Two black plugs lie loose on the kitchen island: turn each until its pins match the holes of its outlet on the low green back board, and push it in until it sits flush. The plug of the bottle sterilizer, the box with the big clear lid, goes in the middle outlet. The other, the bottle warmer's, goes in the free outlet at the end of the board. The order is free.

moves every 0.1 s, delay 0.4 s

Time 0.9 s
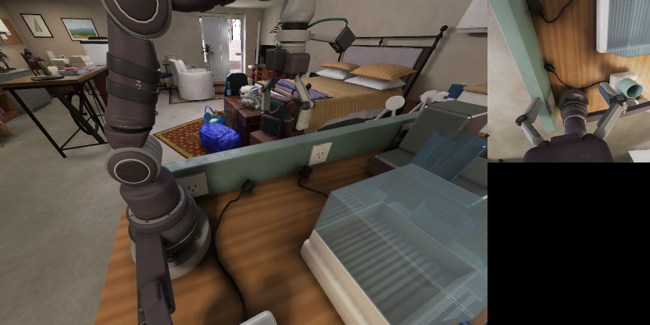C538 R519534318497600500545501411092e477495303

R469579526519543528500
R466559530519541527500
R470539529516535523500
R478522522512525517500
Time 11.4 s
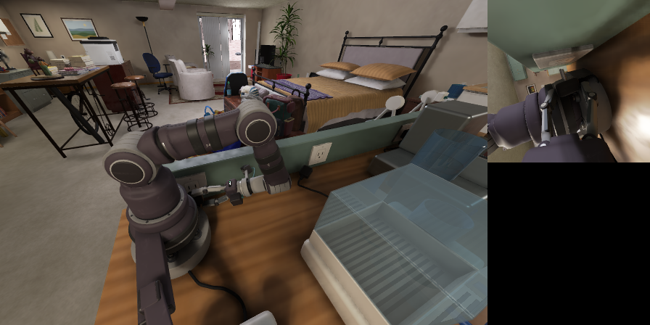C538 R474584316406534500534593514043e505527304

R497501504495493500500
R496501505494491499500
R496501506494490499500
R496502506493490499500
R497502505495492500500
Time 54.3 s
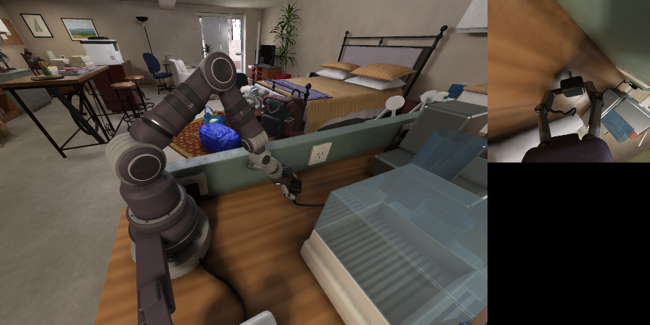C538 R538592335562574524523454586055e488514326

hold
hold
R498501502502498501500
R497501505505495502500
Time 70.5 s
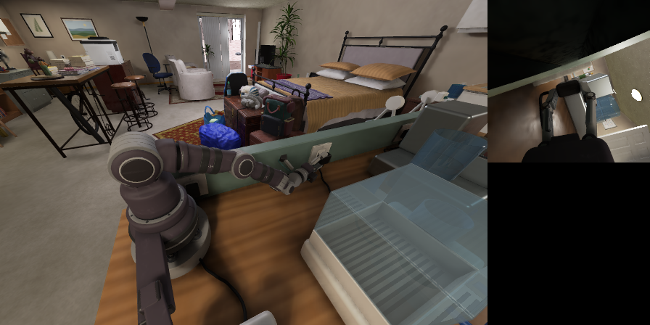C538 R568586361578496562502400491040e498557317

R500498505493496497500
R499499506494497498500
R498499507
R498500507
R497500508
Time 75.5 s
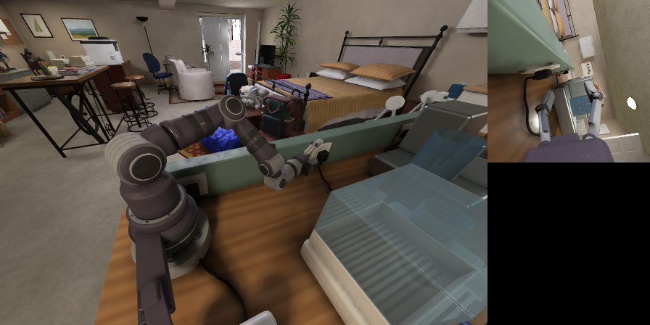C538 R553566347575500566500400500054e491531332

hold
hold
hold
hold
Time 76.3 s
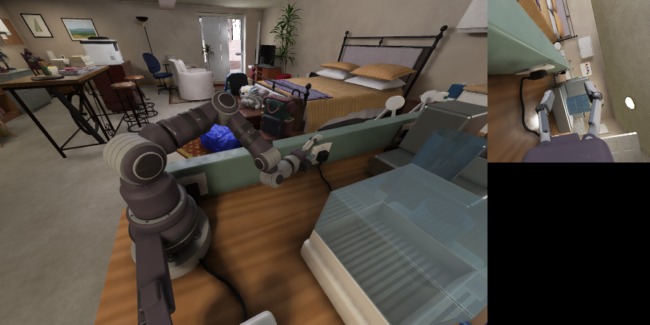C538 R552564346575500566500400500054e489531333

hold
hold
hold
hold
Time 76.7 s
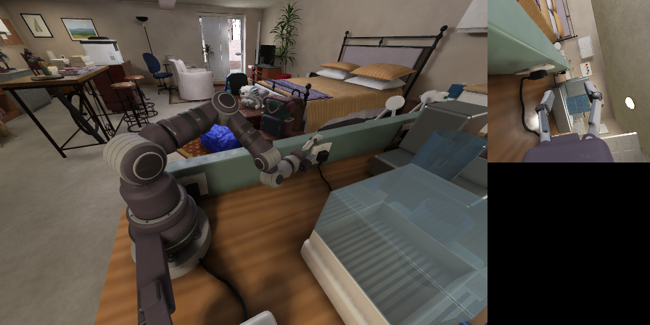C538 R552564346575500566500400500054e489531333

done
